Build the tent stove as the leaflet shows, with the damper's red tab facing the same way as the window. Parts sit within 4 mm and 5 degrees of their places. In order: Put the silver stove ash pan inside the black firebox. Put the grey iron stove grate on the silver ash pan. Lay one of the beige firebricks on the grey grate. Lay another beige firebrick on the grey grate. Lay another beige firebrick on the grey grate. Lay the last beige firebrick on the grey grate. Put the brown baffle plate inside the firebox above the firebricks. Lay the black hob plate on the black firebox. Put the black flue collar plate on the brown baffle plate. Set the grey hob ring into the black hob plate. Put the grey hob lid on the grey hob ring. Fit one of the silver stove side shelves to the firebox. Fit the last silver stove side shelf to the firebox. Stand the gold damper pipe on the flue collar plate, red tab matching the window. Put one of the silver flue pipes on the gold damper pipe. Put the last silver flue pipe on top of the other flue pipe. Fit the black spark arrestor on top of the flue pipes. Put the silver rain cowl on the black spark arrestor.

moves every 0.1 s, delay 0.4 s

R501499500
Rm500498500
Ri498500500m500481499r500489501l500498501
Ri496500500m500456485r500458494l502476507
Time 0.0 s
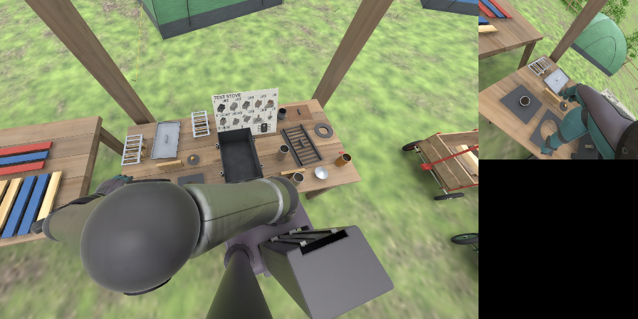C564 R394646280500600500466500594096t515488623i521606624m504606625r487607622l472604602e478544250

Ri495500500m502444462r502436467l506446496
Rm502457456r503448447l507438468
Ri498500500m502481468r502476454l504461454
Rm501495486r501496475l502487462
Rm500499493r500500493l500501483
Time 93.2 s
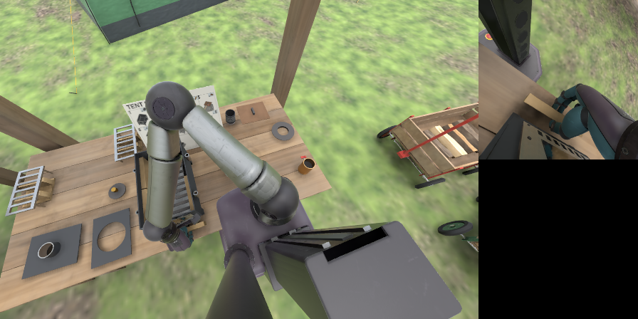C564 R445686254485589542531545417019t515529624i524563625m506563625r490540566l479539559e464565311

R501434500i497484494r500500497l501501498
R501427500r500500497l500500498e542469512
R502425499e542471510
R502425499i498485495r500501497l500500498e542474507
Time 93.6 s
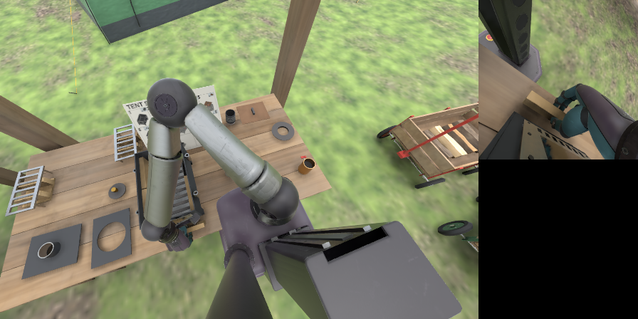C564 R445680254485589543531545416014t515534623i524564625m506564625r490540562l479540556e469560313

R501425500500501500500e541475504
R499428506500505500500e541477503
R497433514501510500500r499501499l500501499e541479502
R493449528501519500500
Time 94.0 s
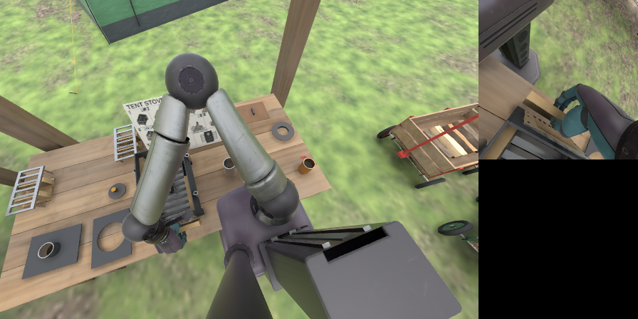C564 R445661254484589542531545416014t515534623i523563625m506563625r490540559l479540553e479552316

R490466541501527500500
R487479550501534500500t502523491r500501499l500501499
R486485554501536500500
R486488555502537500500
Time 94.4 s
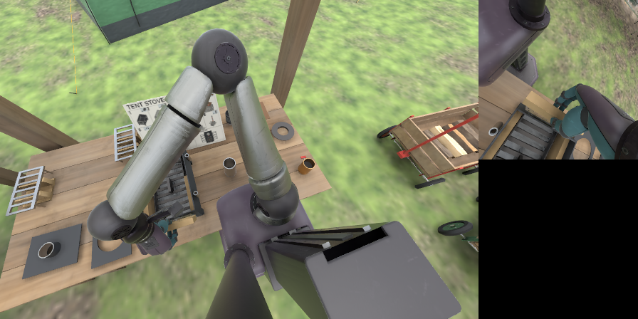C564 R444638255486589543527545415014t515534623i524563625m506563625r490541557l479540552e493545318

R486489555502537500500
R486489556502537500500
R486488556501537500500
R486488557501537499500
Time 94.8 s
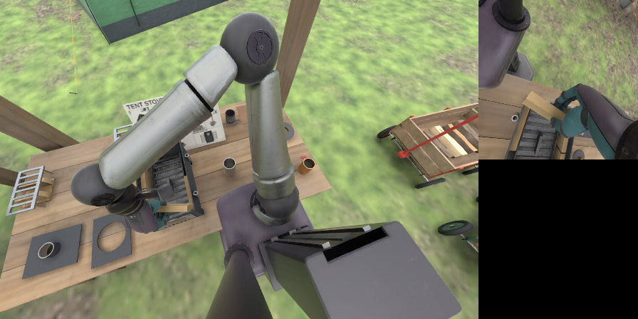C564 R441628270501589546499546411014t515534623i524563625m506563625r490542556l478542551e505540319

R486488557501537499500
R486489556502537499500e501500500
R487489556502537499500
R487490556502537499500
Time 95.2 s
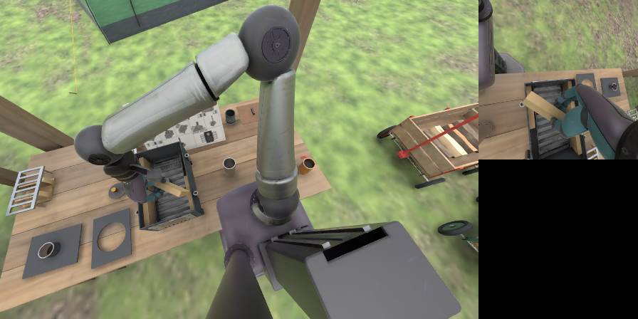C564 R436624290522588542459547422014t515534623i524563625m506563625r490543556l478542551e513537317

R488493554501535500500
R491508543501527500500
R495525528501518500500
R498540514
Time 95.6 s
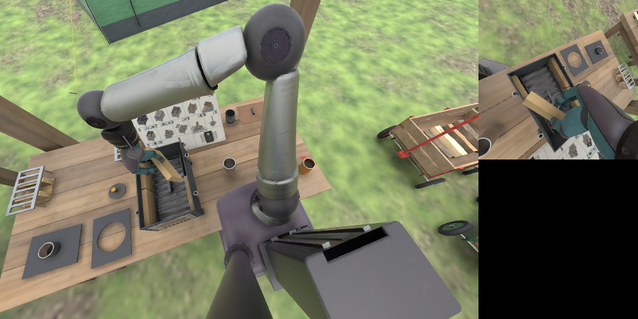C564 R432621305537587531434549442014t515534623i524563625m506563625r490543556l478542551e513537317

R499546506
R500547501
R501542499e488514515
R501529499
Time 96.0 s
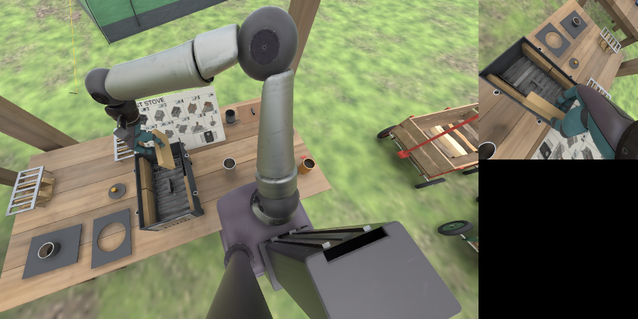C564 R428623320546587518419549467014t515534623i524563625m506563625r490543556l478542551e510539319

Rt502522492r500501500
hold
hold
hold
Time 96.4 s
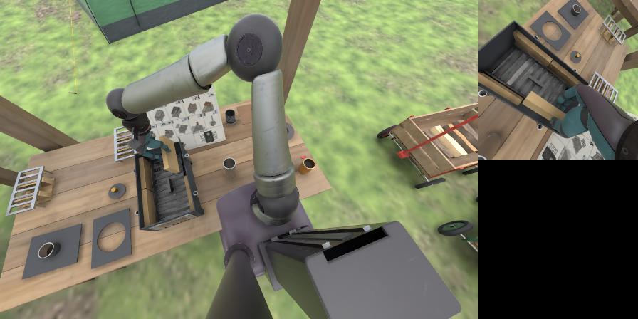C564 R428638321547587517419550470014t515534623i524563625m506563625r490543556l478542551e506543323

R505507501500500501500
R509516502499501501500
R513525504499501502500
R514528504498501502500
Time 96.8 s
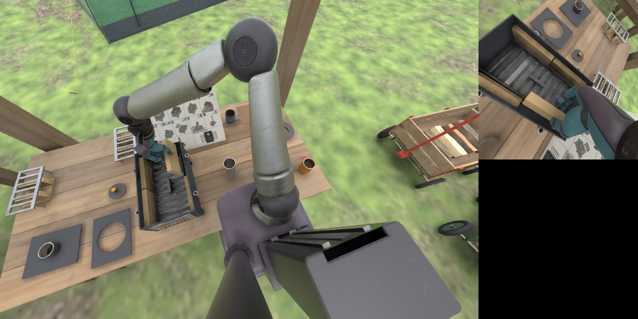C564 R428642321546587517419550470014t515533624i523563625m506563625r490543556l478542551e505545325

R511528503
R508525502
R504522501500500501500
R503520500
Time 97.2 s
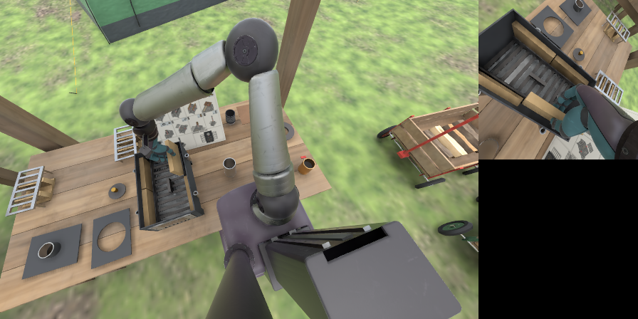C564 R430646322546587516418549470014t515533624i523562625m506563625r490543556l478542551e506545326

R502518499
R501515499
hold
hold
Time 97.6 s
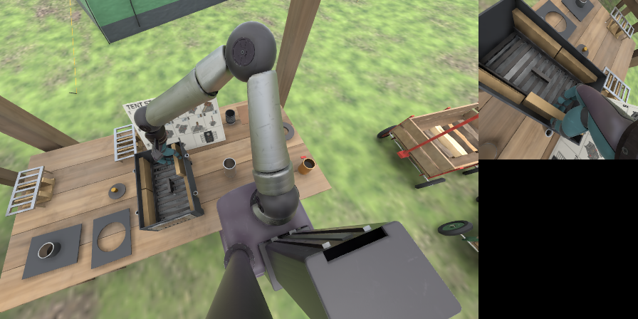C564 R432655323545588515417547470014t515533624i523562625m506563625r490543556l478542551e505548329

hold
hold
R501500500t502517494i499489496m499490496
Rt500506499i500496499m500497499
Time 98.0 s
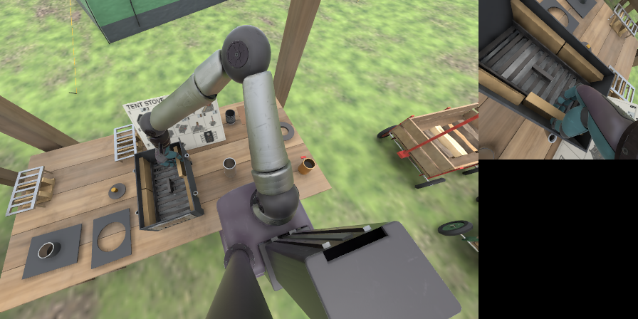C564 R432661323545588515417547470014t515533624i523562625m506563625r490543556l478542551e503550330

Rt500499500i500501500m500501500
Rt500498500i499502500m500502500
R500499499
hold
hold
